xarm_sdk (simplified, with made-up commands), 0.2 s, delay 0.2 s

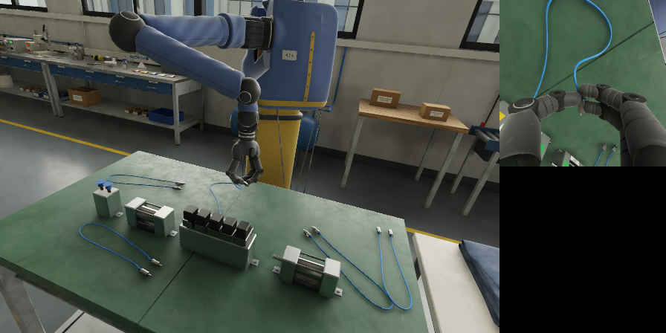R 552 -292 933, 14 -1 -99, -39 92 -6, 0, tips 0 -14 159, 15 3 160, -15 12 161. Base. Camera 1444 -451 1473, -87 17 -46, 15 99 8
arm.set_servo_cartesian([551.8, -292.5, 932.9, -176.6, 7.2, -156.8])
arm.set_gripper_position(0)
arm.move_thumb(0.0, -14.0, 158.5)
arm.move_index(15.2, 2.8, 160.1)
arm.move_middle(-15.2, 12.0, 160.5)
base.move(0.0, 0.0, 0.0)

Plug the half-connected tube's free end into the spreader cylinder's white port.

arm.set_servo_cartesian([567.2, -402.0, 932.9, -177.9, 10.1, -185.2])
arm.move_thumb(0.0, 9.3, 141.4)
arm.move_index(15.2, -15.9, 146.9)
arm.move_middle(-15.2, -9.3, 147.8)
